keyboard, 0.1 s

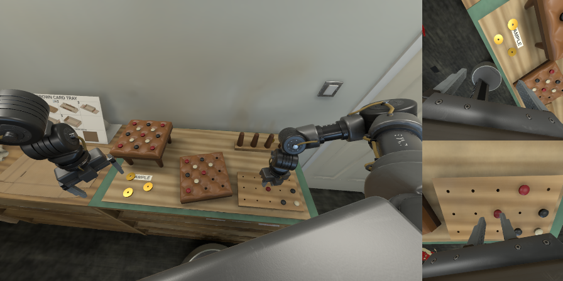R 272 663 307, 0 100 0, 99 0 12, 32. L -368 464 223, 0 100 0, 71 0 70, 110. Base. Head -16 49. Camera 748, 0 75 66, 100 0 0

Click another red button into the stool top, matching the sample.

R> d2 s1
